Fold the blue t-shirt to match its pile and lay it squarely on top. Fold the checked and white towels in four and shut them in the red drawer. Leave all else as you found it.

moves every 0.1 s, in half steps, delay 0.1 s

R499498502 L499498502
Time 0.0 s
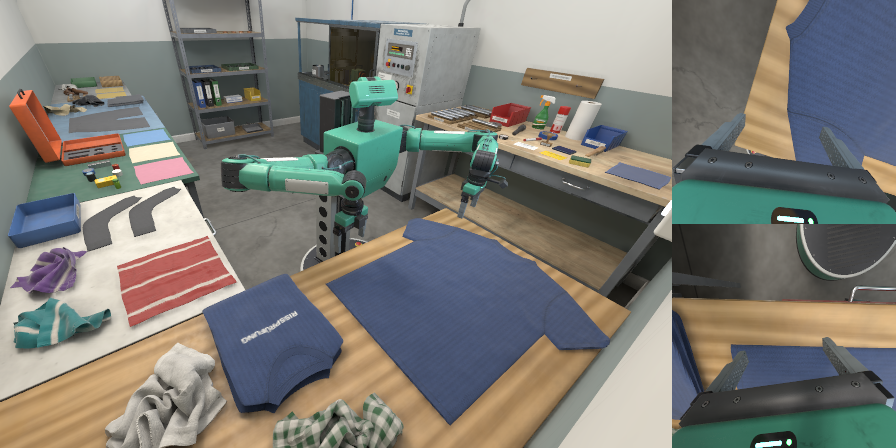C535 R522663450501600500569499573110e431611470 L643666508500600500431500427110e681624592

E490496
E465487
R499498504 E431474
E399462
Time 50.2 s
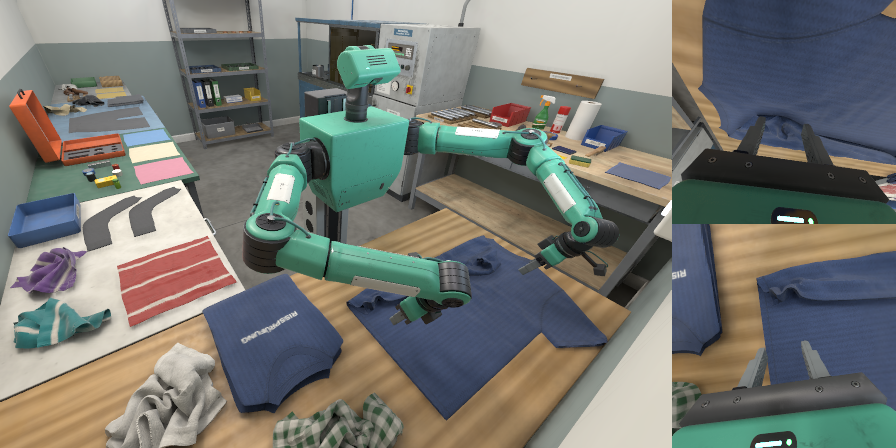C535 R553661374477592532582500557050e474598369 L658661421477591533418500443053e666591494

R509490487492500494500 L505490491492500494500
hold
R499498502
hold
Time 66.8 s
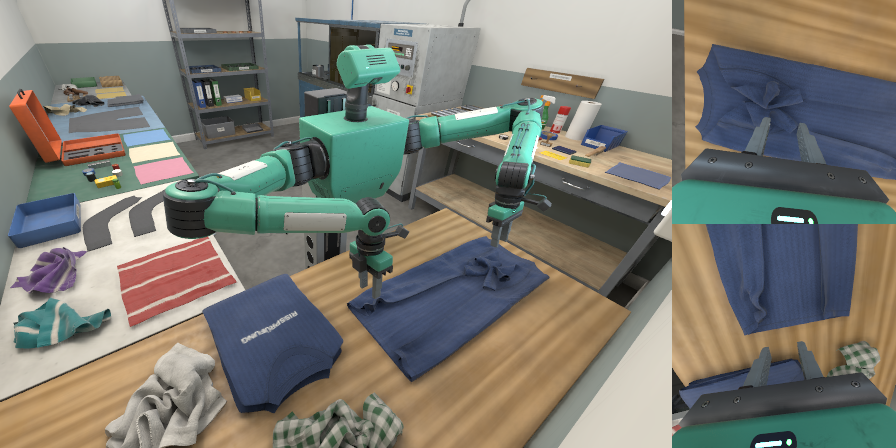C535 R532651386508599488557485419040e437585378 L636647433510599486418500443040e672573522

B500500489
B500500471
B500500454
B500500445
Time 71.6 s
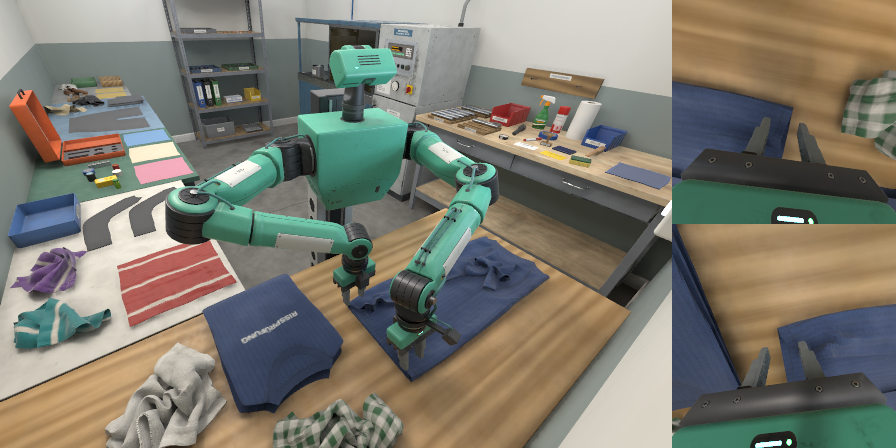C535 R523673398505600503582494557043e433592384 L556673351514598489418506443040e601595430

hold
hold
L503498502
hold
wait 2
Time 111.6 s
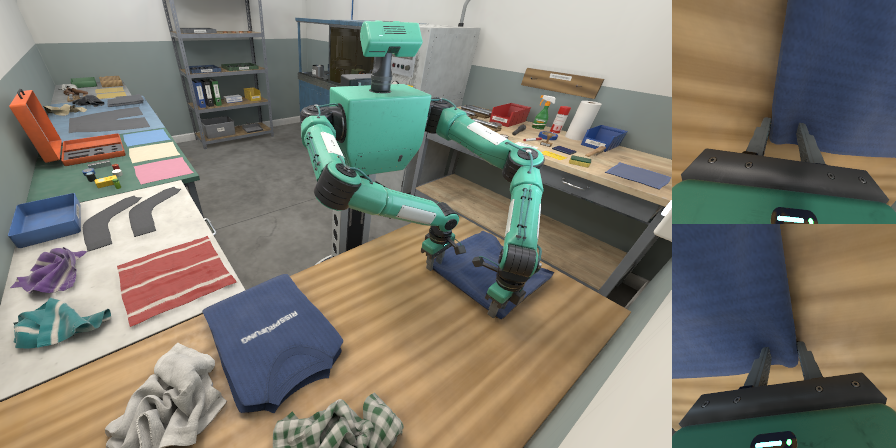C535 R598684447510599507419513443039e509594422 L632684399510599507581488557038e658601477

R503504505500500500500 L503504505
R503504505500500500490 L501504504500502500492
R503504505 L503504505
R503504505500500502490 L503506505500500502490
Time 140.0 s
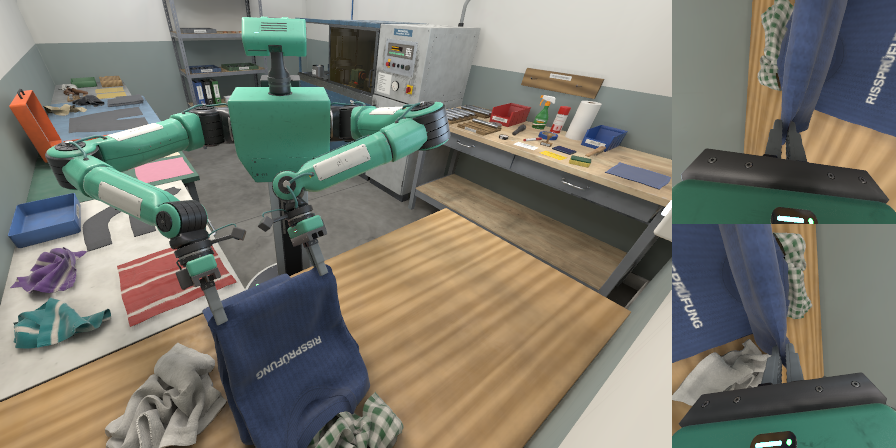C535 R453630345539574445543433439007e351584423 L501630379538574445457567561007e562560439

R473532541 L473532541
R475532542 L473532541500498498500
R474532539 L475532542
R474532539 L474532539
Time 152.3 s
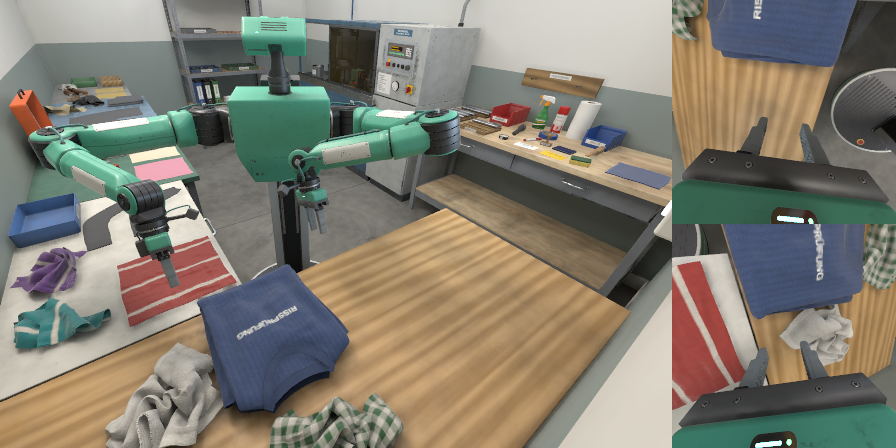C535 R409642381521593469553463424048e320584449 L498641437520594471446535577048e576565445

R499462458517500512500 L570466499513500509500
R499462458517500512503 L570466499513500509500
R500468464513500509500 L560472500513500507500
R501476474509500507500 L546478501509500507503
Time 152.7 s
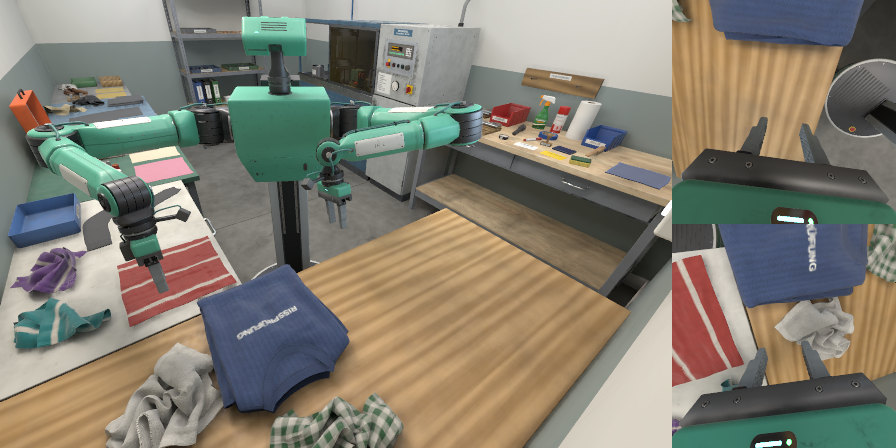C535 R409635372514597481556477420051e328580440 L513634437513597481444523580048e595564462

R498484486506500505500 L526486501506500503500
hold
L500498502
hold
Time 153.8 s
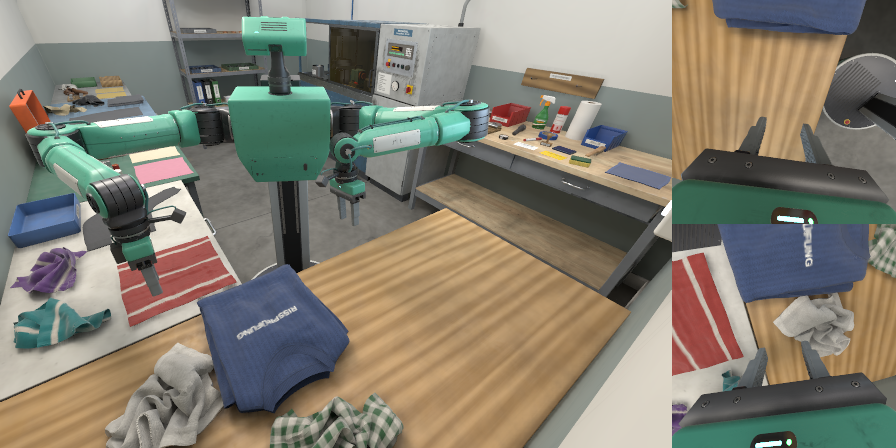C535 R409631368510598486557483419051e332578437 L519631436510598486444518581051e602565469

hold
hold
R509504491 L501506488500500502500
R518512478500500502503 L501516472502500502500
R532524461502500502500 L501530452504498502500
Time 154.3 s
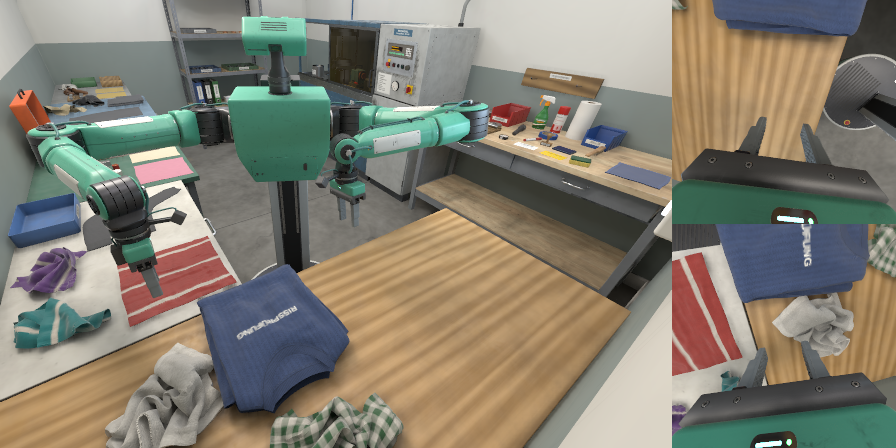C535 R410632367510598486556482419051e332578436 L519632435510599486444517581051e602565469

R542530448 L500538440506500505503e484518476
R544534444 L499540434506500505500
R544532446500500502500 L499538434506500505504
R544530448502500502500e571508457 L497538433506500505500
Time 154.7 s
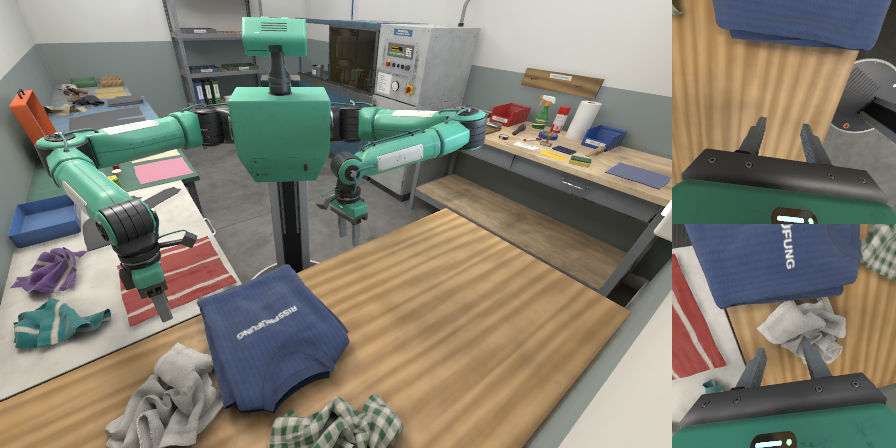C535 R418639356509599487557484419054e343581428 L519640422507599491443512581051e599569465

R544532446502500502504 L499538434506500505506e477524469
R544532444 L499538434504500504500
R544532444500500500500 L497538433504500504500
R544534448 L497540433504500504500
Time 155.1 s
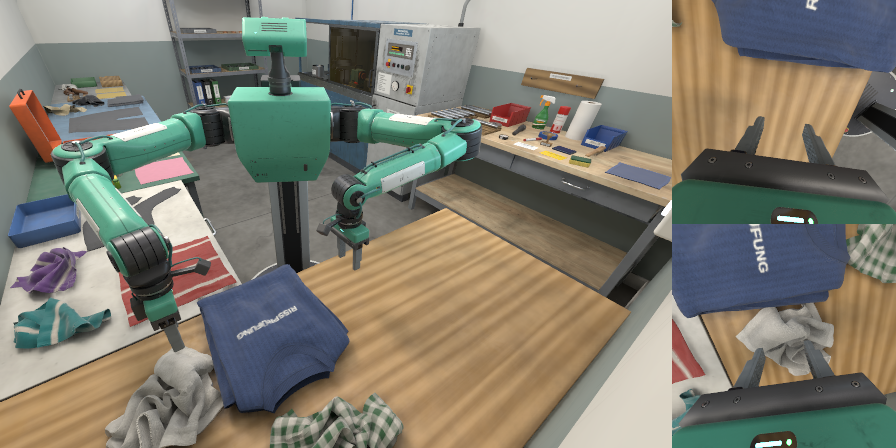C535 R427646344508599489557486419058e357582420 L519648407504600495443507582057e595574458

R544534448500500502500 L497540433505500507503
R539542456502500502500 L499544438
R532550463500500502503 L496550443504500504500e463530466
R520562480 L494560459
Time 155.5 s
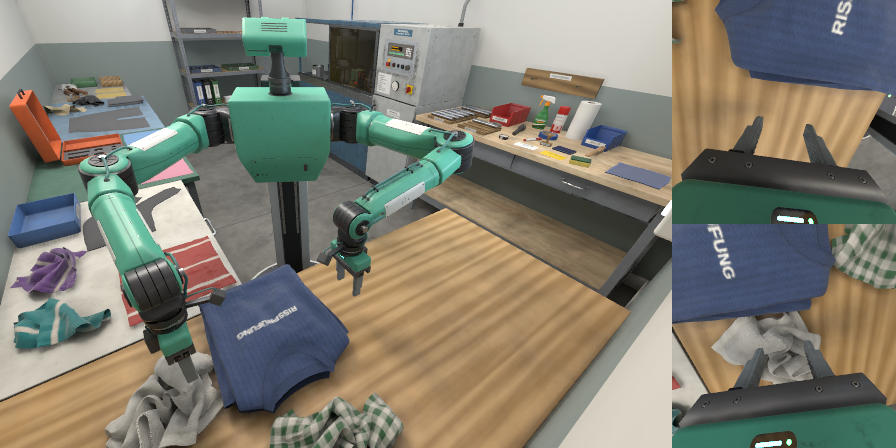C535 R436655334507599491557488419058e374588414 L519658393501600499443501582060e589581452

R513572493498500500500 L492570477
R508578503 L493578489
R508574503 L493576491
R506562503 L495562493e476532483
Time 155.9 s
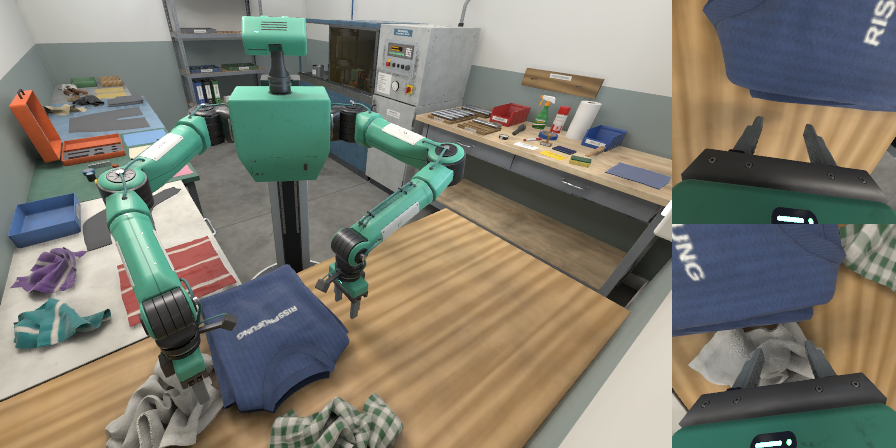C535 R439670331507599490557488419061e382596412 L517673388500600500443500582060e584588448

R504544502 L494544495
R500520504 L496520500
R500504504 L498506504
R500498504
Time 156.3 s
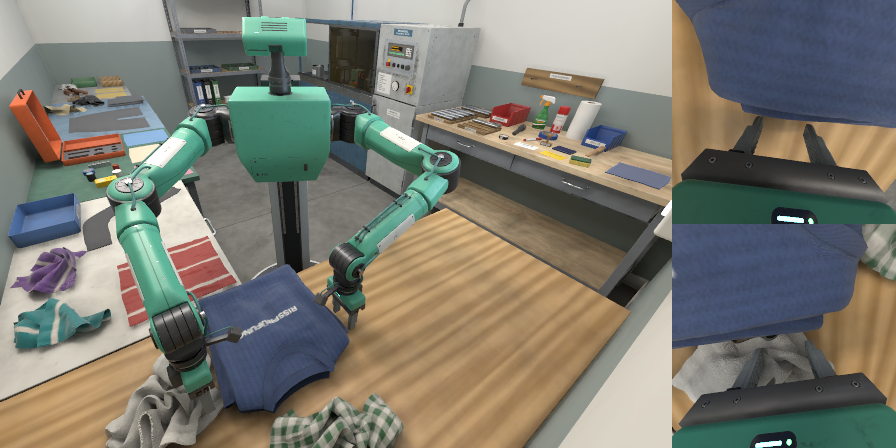C535 R439678331507599490557488419061e384601413 L516681387500600500443500582060e581593446

hold
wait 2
R503498506 L496498500
R509498509 L490498495
R515496514 L485498492
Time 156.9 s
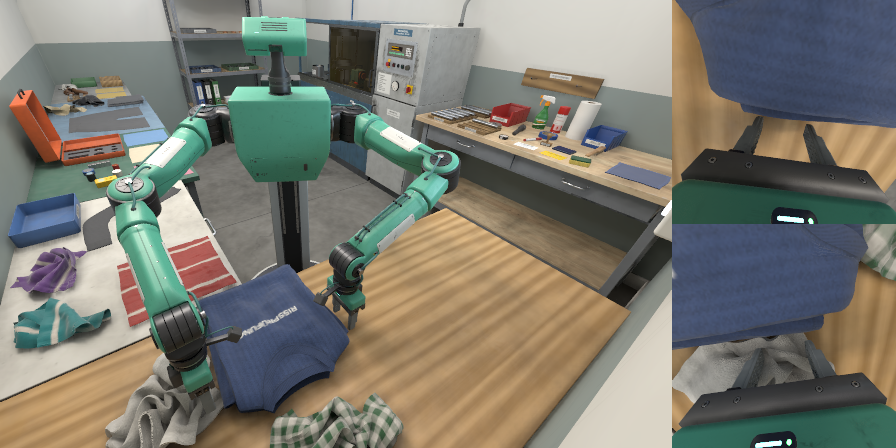C535 R440678332507599490557488419061e384601413 L516681387500600500443500582060e581593446

R520496516 L481498490
R520498518 L479498488
R522498520 L477498488
R522498520 L479498488
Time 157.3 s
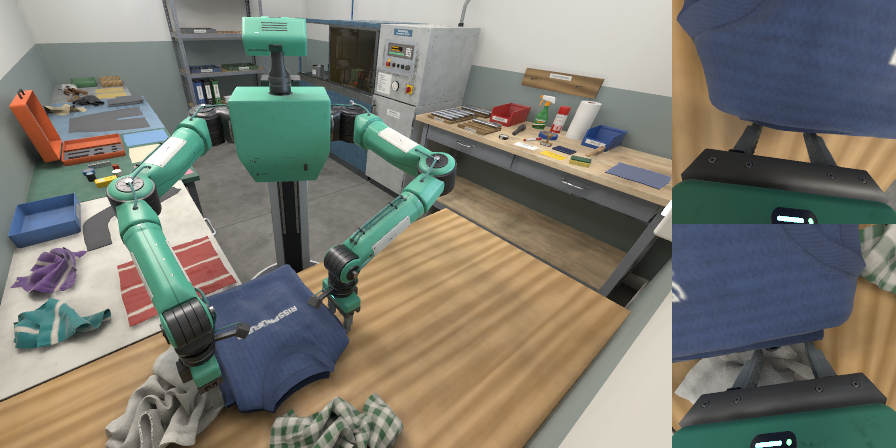C535 R443678334507599490557488419061e384601412 L513681384500600500443500582060e577594443

R522498518 L479498488
R517498514 L483498490500500500500
R513496511502500498500 L487498493
hold
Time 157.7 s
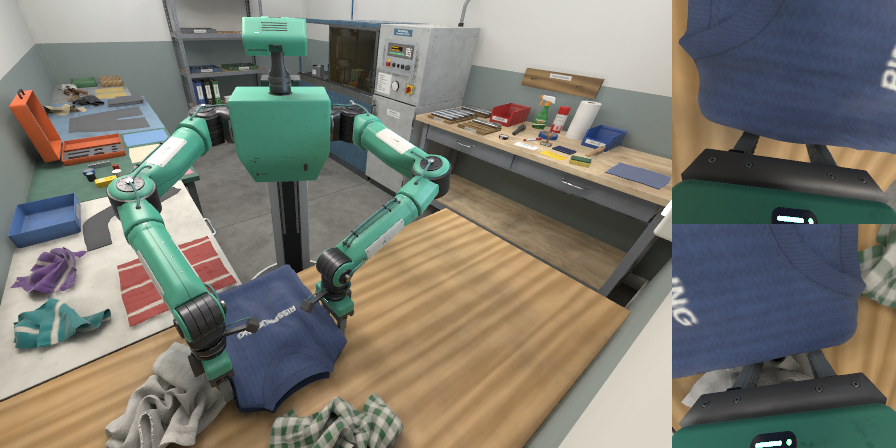C535 R448678337507599490557488419061e385601412 L509681381500600500443500582060e573595441

R504498504500500500500
hold
hold
hold
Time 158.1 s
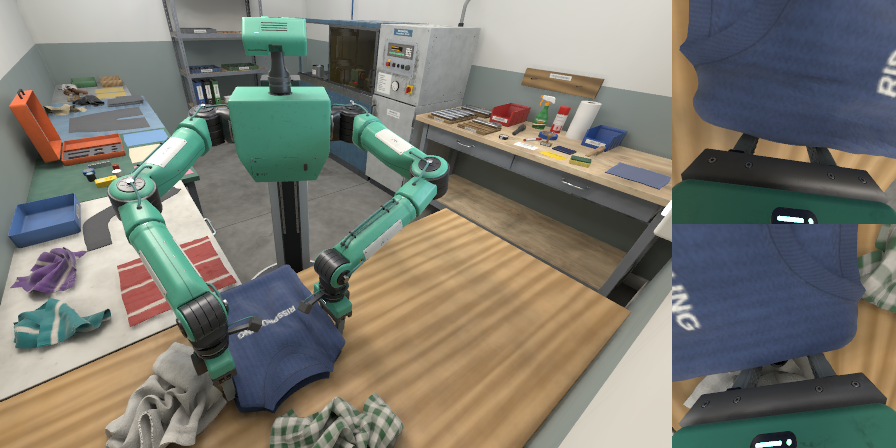C535 R449678338507599490557488419061e385601412 L508681381500600500443500582060e572595440

hold
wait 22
R488494497 L511498511
R477488489 L526492521
R468474482 L536474524
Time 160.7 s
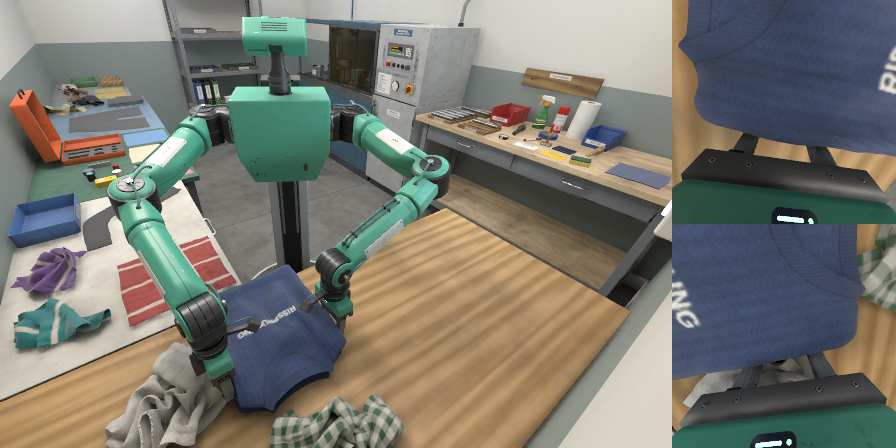C535 R447678337507599490557488419061e385601412 L509681382500600500443500582060e573595441

R468462480 L536452522e534470520
R474448483 L526436517e527462515
R483440490 L519428510e517464510
R488436495 L518426502500500498500
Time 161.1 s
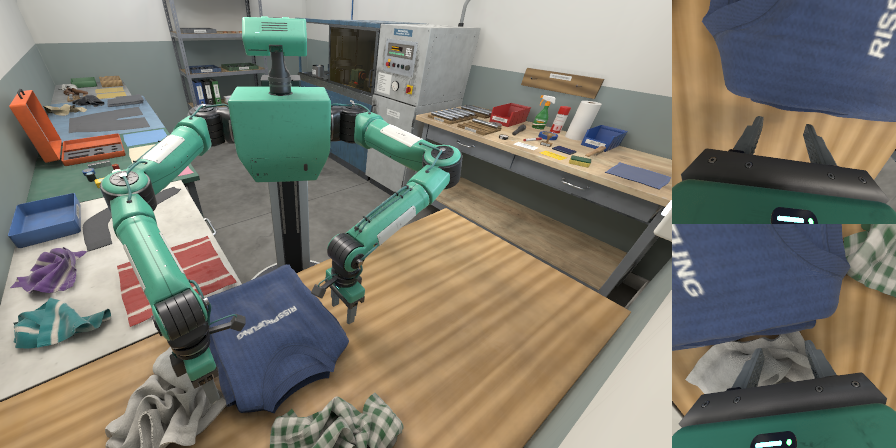C535 R442670333507599490557488419061e383597412 L516672386500600499443500582060e581589445

R489430493498500500497 L523424492496500496497
R487438491494500497500 L532434481491498491500
R488436485491500493500 L538438466485500488497
R488438483489500491500 L541442458483500488500e502466504
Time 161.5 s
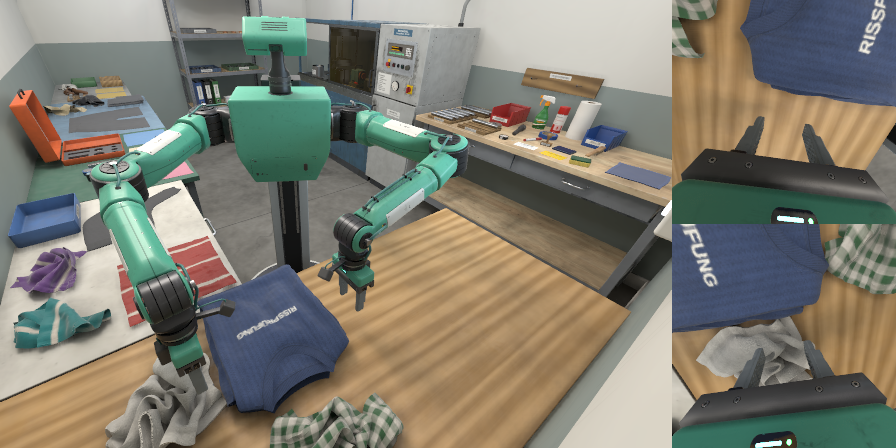C535 R439657331508599487557485419058e379591412 L521657383504600495442506581054e584582448

R488438481487500491496 L543444456481500488500e503466506
R488438481487500491500 L543442456481500486500e500468504
R488436481485500490500 L543444458481500486496e500472504
R488438481485500490500 L543444458481500486500e500476504
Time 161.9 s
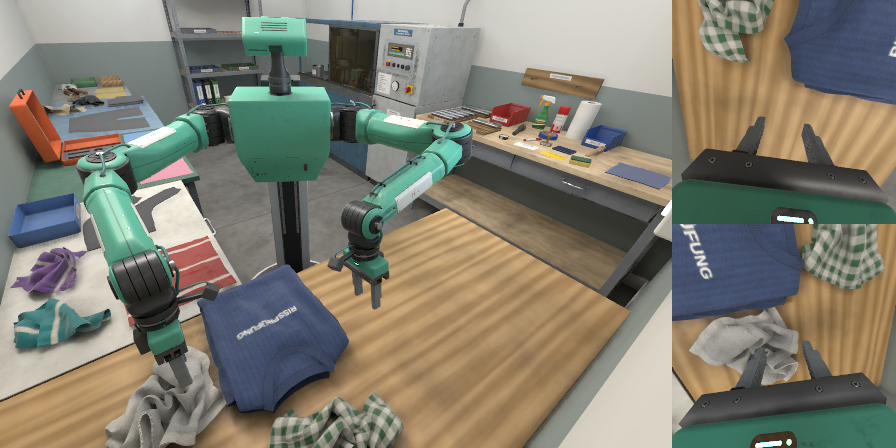C535 R437644326515597479555474421054e374586414 L530645374513598482444522580050e585575450

R488440483487500491497 L540444460481500488500e500476504
R490450485489500493500 L534452467485500490500
R493464491492500495500 L524466478489500493500
R496480496 L513482489
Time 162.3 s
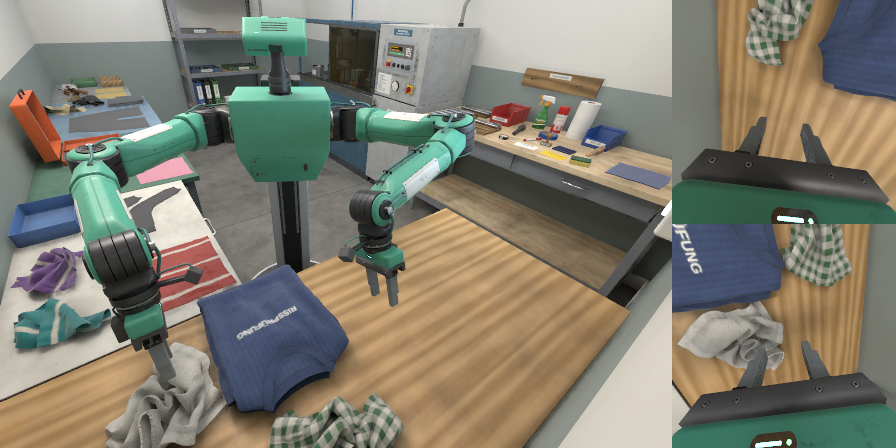C535 R435633323521593470554464424051e369582415 L538635366520594471446535576051e586569451

R500490500498500498500 L504492496498500498500
L500498502
hold
hold
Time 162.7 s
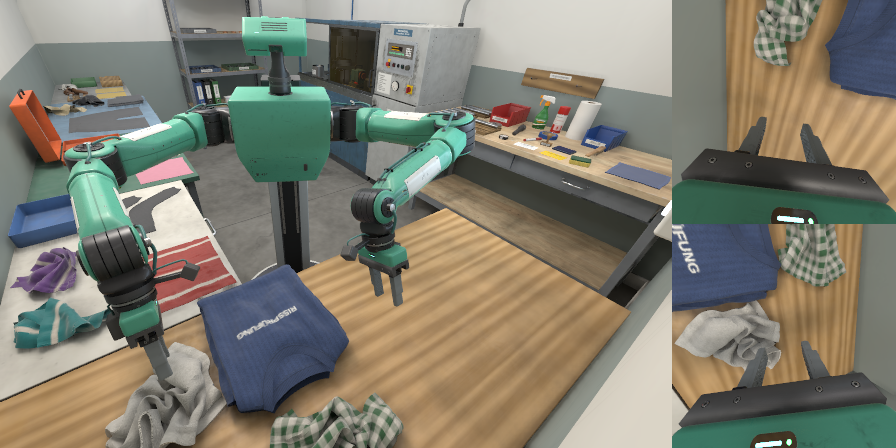C535 R435631322522593469553462424051e368581415 L539634365522593470446537576051e586568452

hold
R500498502 B503501500
B511506502
L500500500 B523512504
B533518506
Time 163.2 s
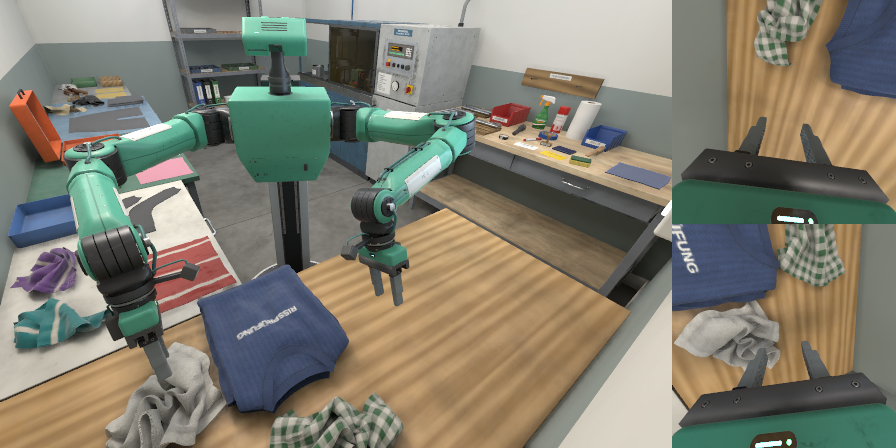C535 R435631321522592469553462424051e369581414 L540633364522593470446538576051e587568450

B541522507
B544524508
B543523508
B537520507
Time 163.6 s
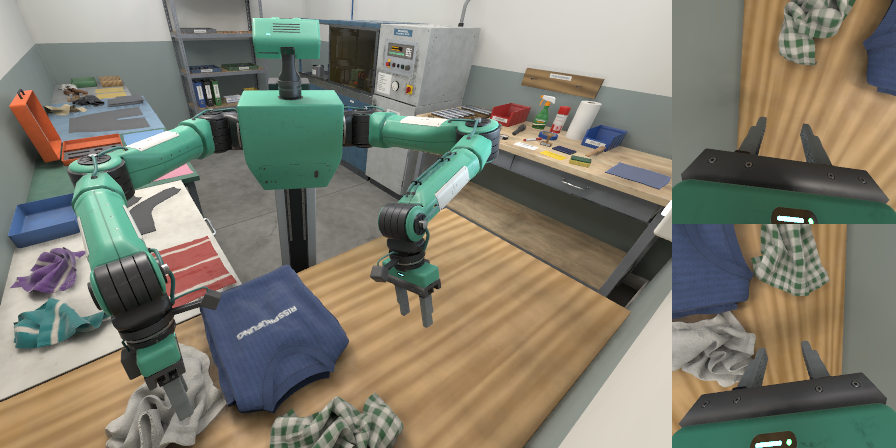C535 R451632305522593470555463425051e382582397 L554635350522593471445537575051e599568438

B529515505
B518509503
hold
hold
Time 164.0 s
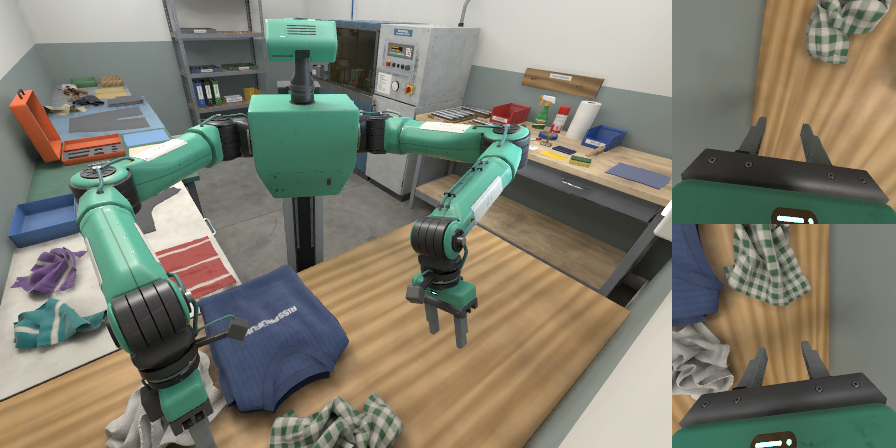C535 R463632294523593470556463426051e392581385 L566635340523593471444537574051e610568429

hold
hold
hold
hold
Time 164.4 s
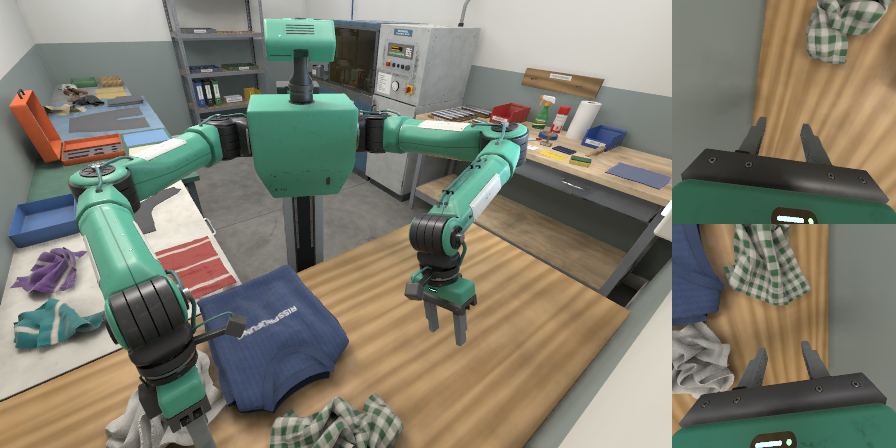C535 R462631295523593470556462426051e392581385 L565633341523593470444537574051e609568429

hold
hold
hold
hold
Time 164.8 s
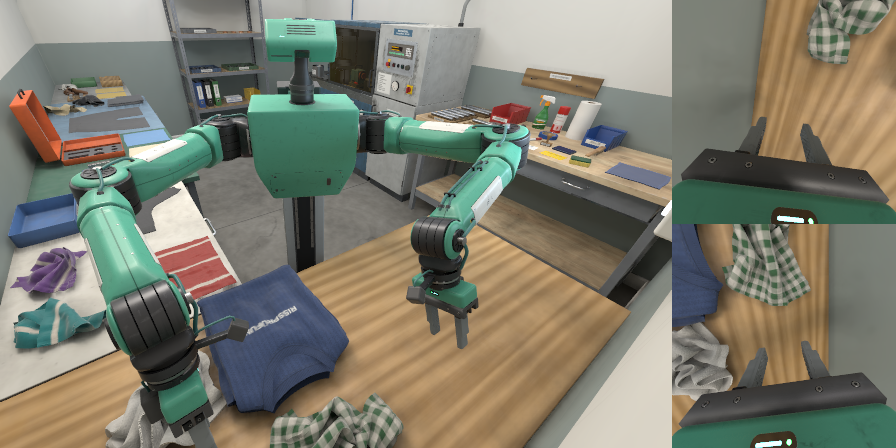C535 R463631294523593470556462426051e392581385 L566634340523593471444537574051e609568429

R503504507502508500500 L494504499502500500500
R508510511504516499500 L488510498504500503500
R516516516506524499500 L480516497503500505500
R519520521508532499497 L476518497505500505500
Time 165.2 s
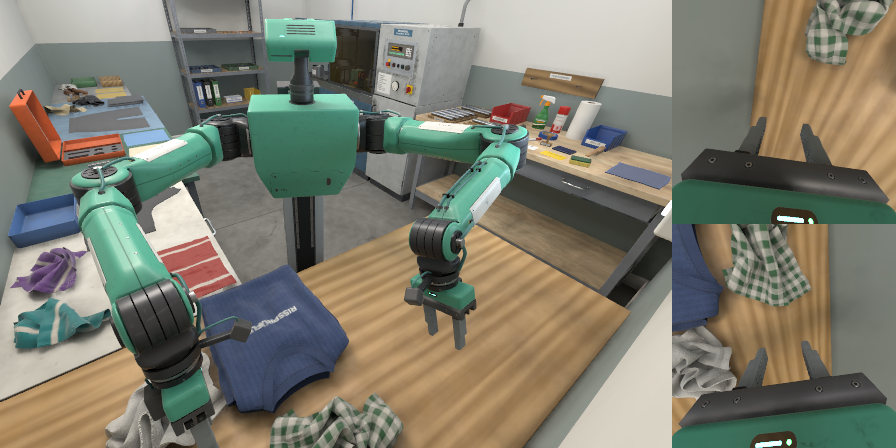C535 R463632295521593470552463423051e393582385 L564635340522593472444536574051e608569428

R521522525508536499500 L475520494507502505500
R519522525508538499500 L473522494507502505497
R519522525510536499500 L472524496505500505500
R521524525510536497500 L472522496505500505500
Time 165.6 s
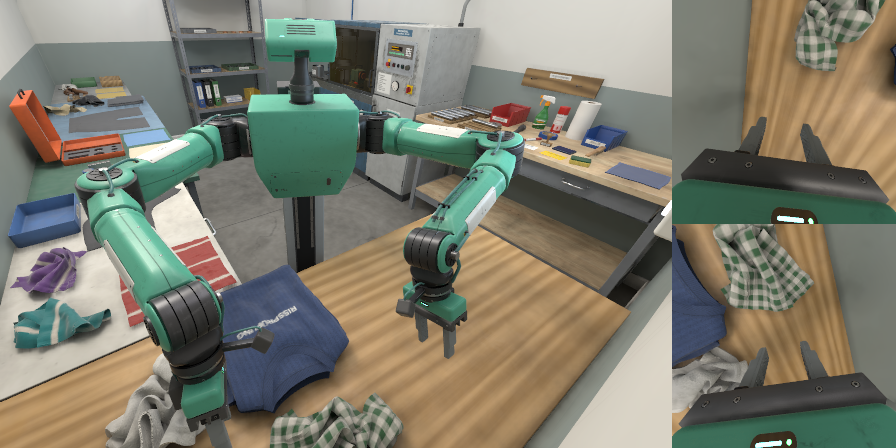C535 R467637299515595471530468410048e396582384 L559640339519595476443530576048e605572424

R521524525510536497500 L473522494507502505500
R521524525508536499497 L473522494507502505500
R521522525508536499497 L473522494505502505500
R521522525510536499500 L474522496505500505500
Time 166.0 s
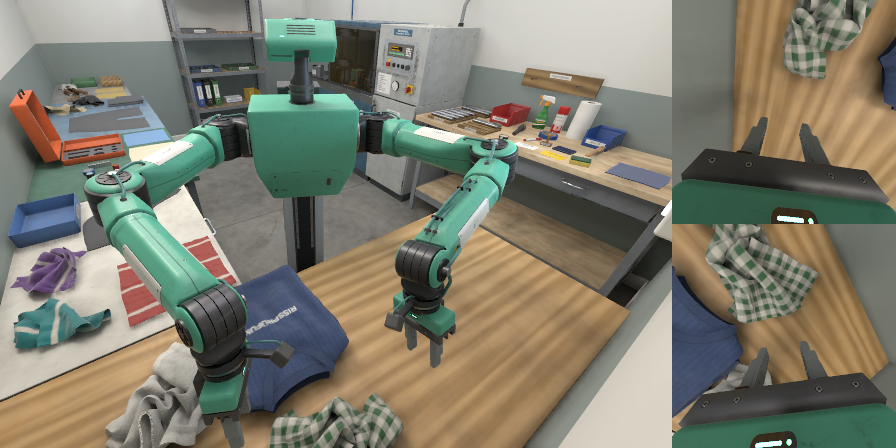C535 R472643304509596475506475403044e400583383 L553645337515597481443524578048e600575421

R521522525510536499500 L472522496507500507500e471512480
R521524525510536499500 L473522494507500507500e471516480
R521524525508538497500 L473522494507502505500
R521522525508536497500 L472522496507502505500
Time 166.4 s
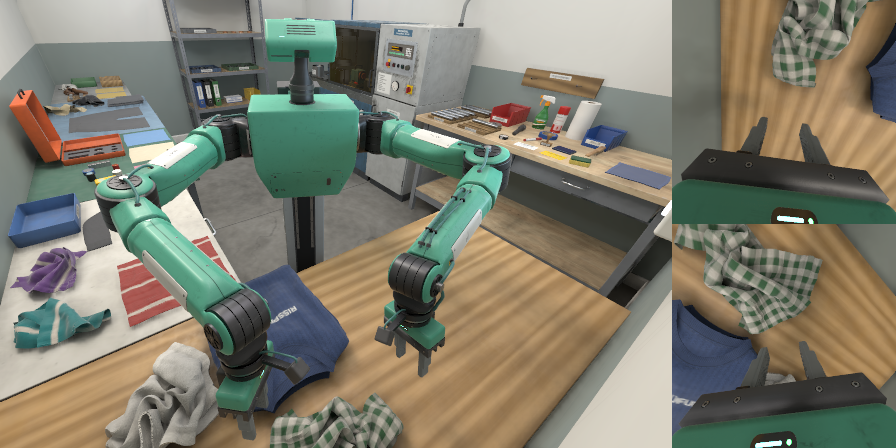C535 R476648308504598481480482404045e405585382 L548650335511598486442518579048e596578417

R521522525508536499500 L472520496505502505500
R521522525510536499497 L472522496505500505500
R523524525510536499500 L473522494505500505500
R521524525510536497500 L473520494507500505500
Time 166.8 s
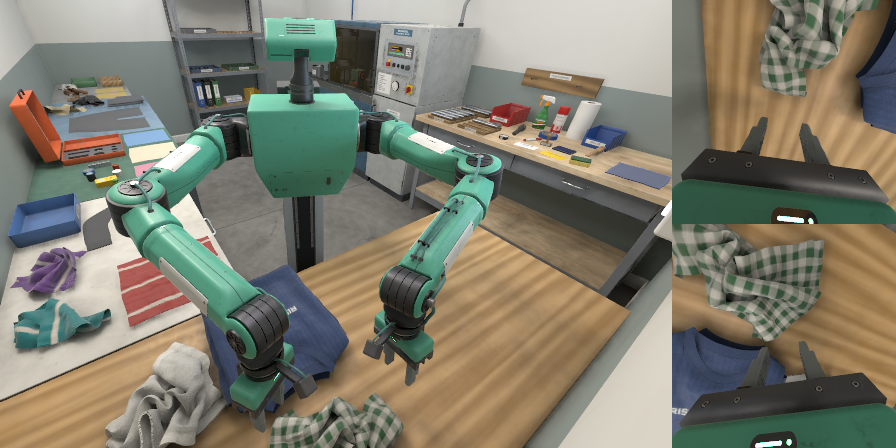C535 R481653313501599487455489411041e410587381 L542655334507599491442512581048e591582414

R523522526508536497500 L472520496507502505500
R523522525508536499500 L472520496505502505497
R523522526508536499500 L474522496505500505500
R523522526510536499500 L474522496507500505500
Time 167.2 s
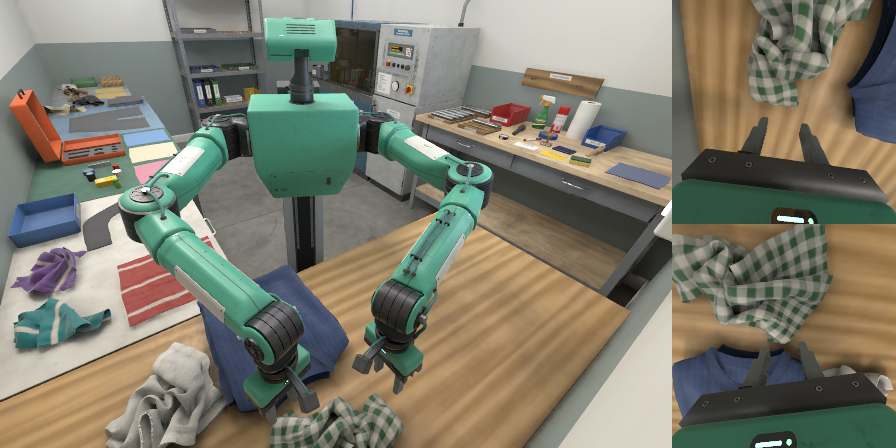C535 R485658318500600494433495426042e414590381 L537660332504600496442506582045e585587411

R517516521508530499500 L479516495505502505500
R512512516506520499500 L482512497503502505500
R506506511502510498500 L492504501502500502500
R501500506500504500500
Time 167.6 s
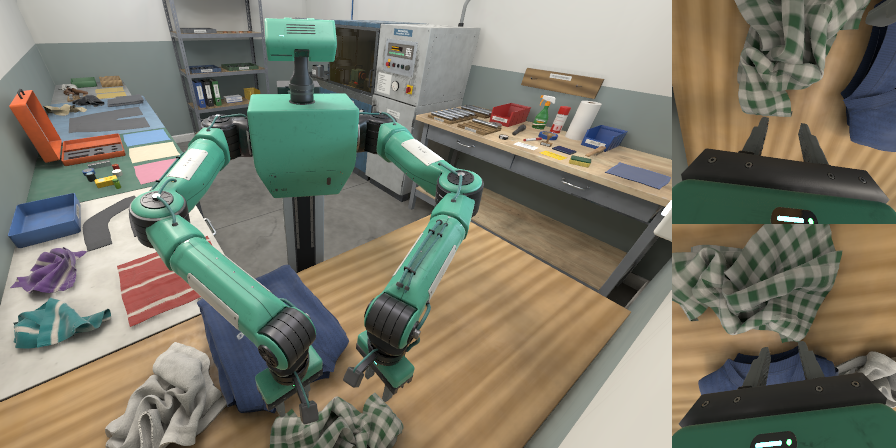C535 R489663321500600500419500441042e418593381 L532664331500600500443500582045e580591409

hold
L500498502
R500500502500500500496 L500500502
R497508506 L499508506
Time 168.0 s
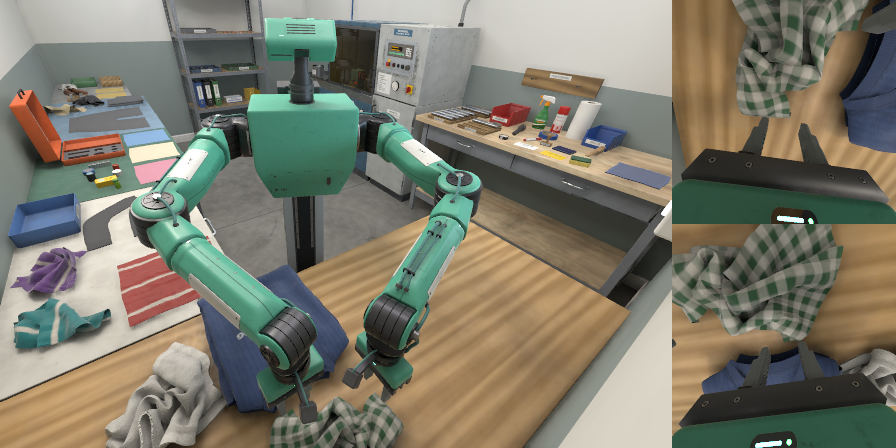C535 R489663322500600500418500443042e418593381 L532664331500600500443500582045e580591409

R494518511500500500495 L499518510500500500495e498506502
R491530519e494514501 L500530514
R489540521 L498538516498500500500
R492544515 L500544514
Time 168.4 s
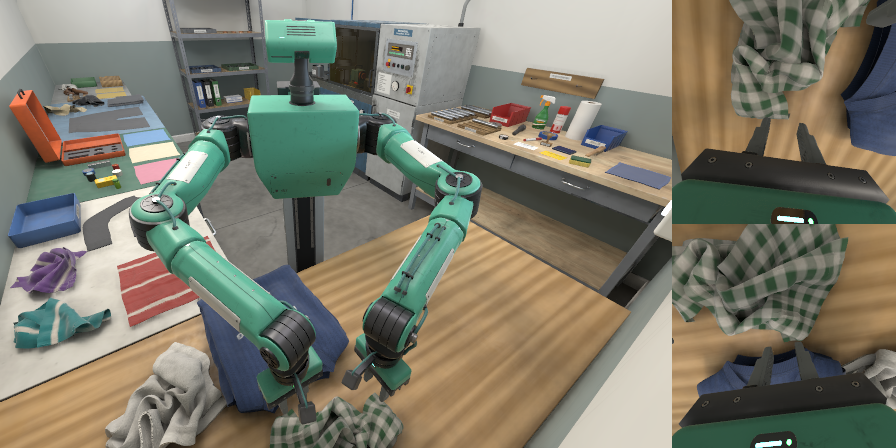C535 R489667324500600500418500443032e416595381 L532668332500600500443500582040e580592409

R495552509 L501548510
R499552504 L499548504
R499548504 L500544502
R499540504 L500536502
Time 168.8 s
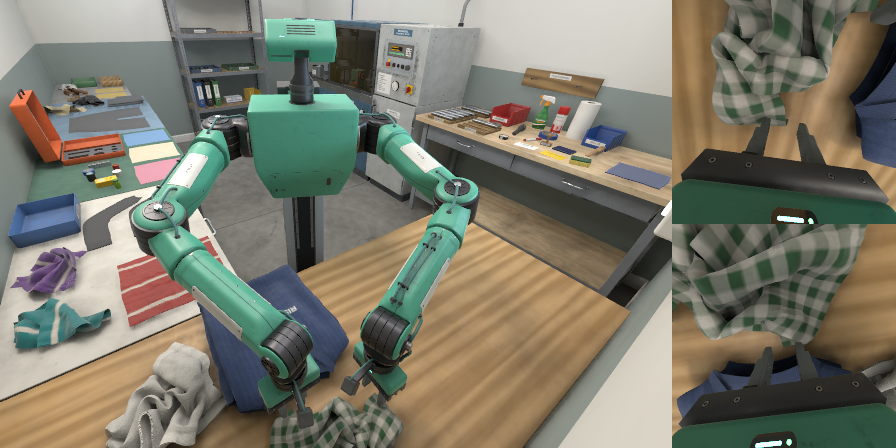C535 R488677325500600500418500443032e416600382 L532678334500600500443500582040e580597410

R500526502 L500524502
R500514502 L499514504
hold
hold
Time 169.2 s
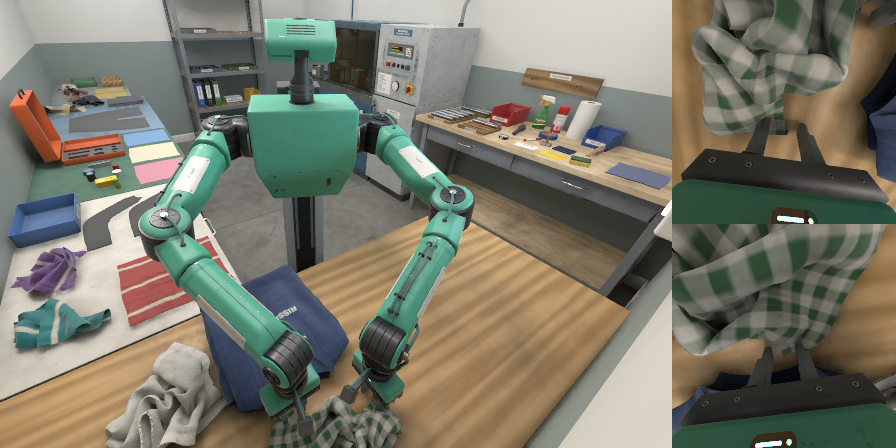C535 R487684325500600500418500443032e418603382 L532684334500600500443500582040e579601410

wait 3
R499498504
R499500504500498498500 L500500502500500498500
R499502504 L500502502
R500504502 L498504502
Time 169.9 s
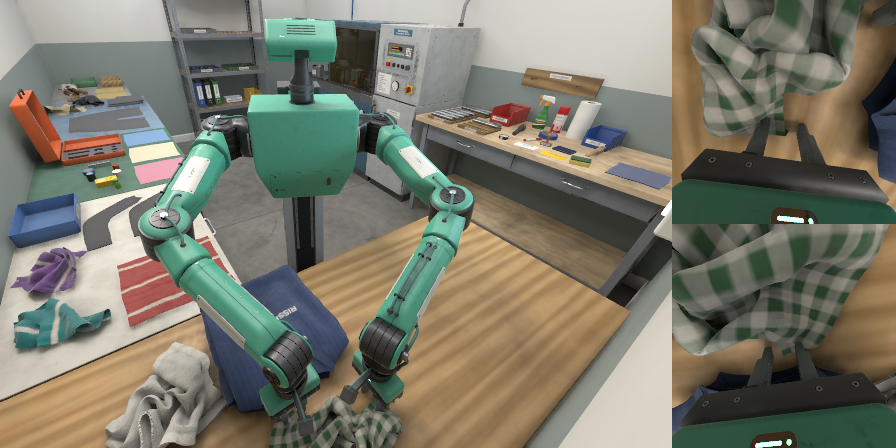C535 R488684326500600500418500442032e417603382 L532684334501600500443501582040e579601410

L500504502
L500504502
R499502504 L500504502
L499506504
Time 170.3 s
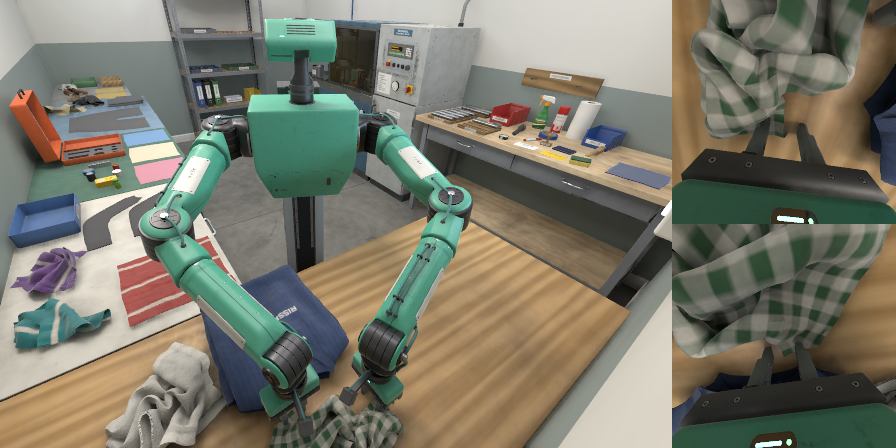C535 R488685326501600500418501442032e417604382 L532685334501600500443501582040e578601409

R500504502
R500504502500500500500
hold
hold
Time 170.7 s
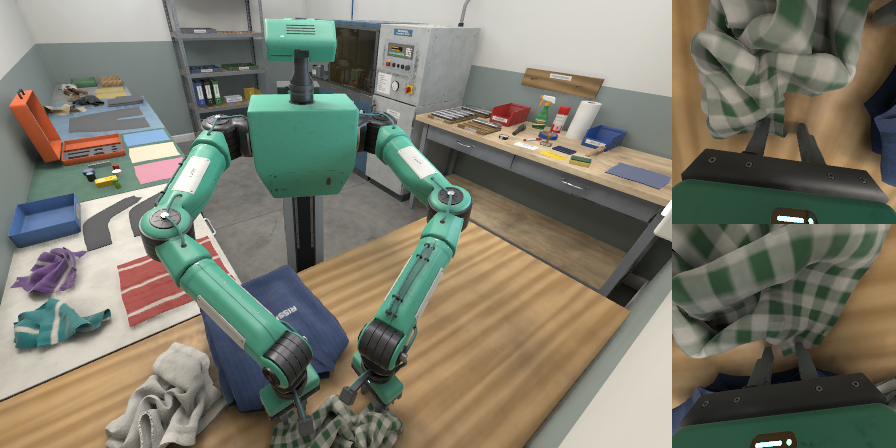C535 R488685326500600500418500442032e417604382 L532685334501600499443501582040e578602409

hold
R500502502500500500493 L500504502502500500492
R498502502 L502504500
R496502499500500500492 L502504498502500502491
R494502499 L505504497
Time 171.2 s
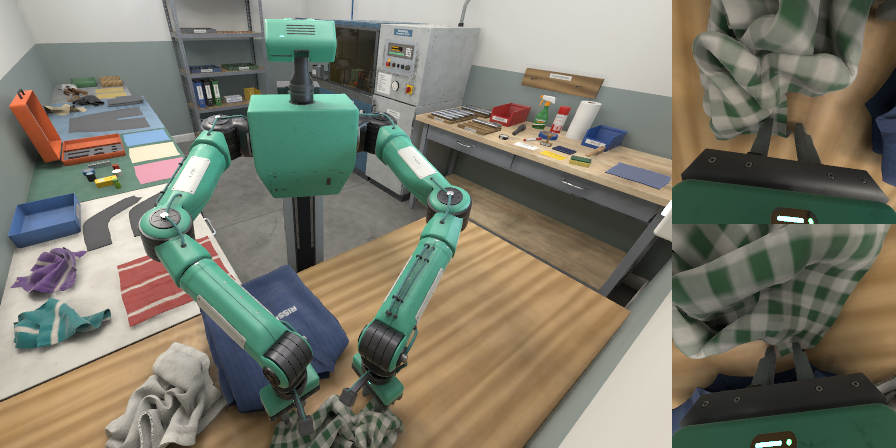C535 R487685325500600499418500442020e417604382 L532685333501600500443501582025e577602409

R494504499502500500493 L505506497500500500490
R494504499 L505504495500500500500
R494504499500500500495 L503504496500500500494
R492504499500500500500 L505506495
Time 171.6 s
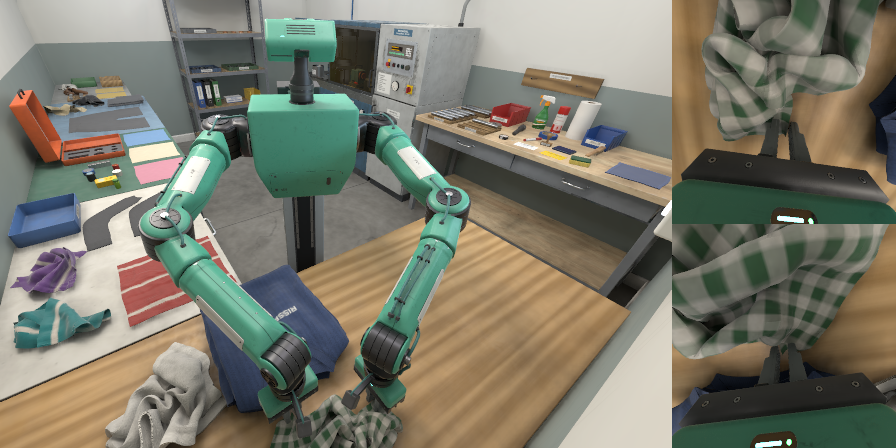C535 R487685325500600500418500442007e417604382 L533685332501600500443501582010e577602409

R492504499500500500495 L505506495500500500495
R492504499 L505504495502500500495
R494504499502500500500 L505504497
R494504499 L504504499500500500500
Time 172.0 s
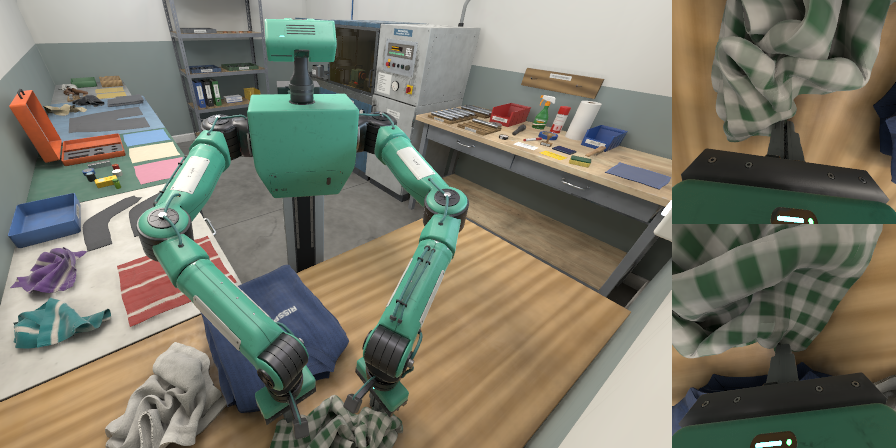C535 R486685324500600499418500442000e416604382 L534685330501600500443500582002e576603409

hold
hold
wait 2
R498492502
R497480504499502504520
